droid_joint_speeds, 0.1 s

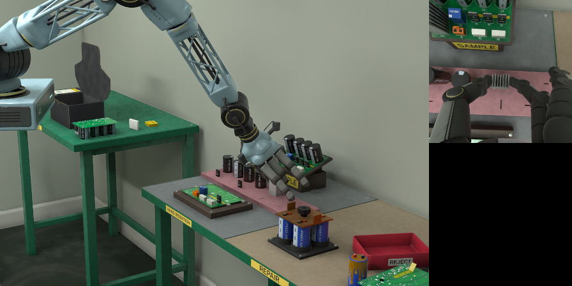R joints 30 59 28 100 -12 2 54, 854 -35 61, 47 26 -84, 48 -88 0, 30, tips 0 -28 176, 30 104 172, 0 25 178, -30 103 173. Torso joints 592. Base. Camera 537 -2034 748, 6 96 -27, 100 -7 0

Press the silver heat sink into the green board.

[0.01, -0.03, 0.01, 0.01, 0.01, 0.02, 0.00, 0.90, 0.000, 0.000, 0.000, 0.000, 0.000, 0.000, 0.000, 0.000, 0.000, 0.000, 0.000, 0.000, 0.000, 0.000, 0.000, 0.00]
